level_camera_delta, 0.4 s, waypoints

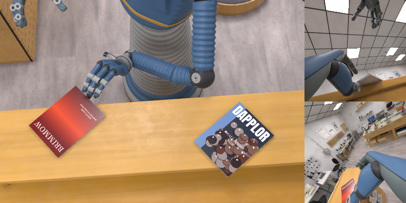R -509 1434 976, 29 45 -85, -96 18 -23, 154, tips 26 -17 196, 37 167 198, 7 168 200, -22 168 194. L -364 1763 784, -55 7 -83, -2 100 10, 40, tips 27 -42 198, 37 -108 200, 7 -108 199, -22 -109 193. Camera 1778, -4 92 38, 100 5 0

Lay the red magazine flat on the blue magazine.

R500500500500500500500 L470511468488498497501t500500500i500500500m500500500r500500500
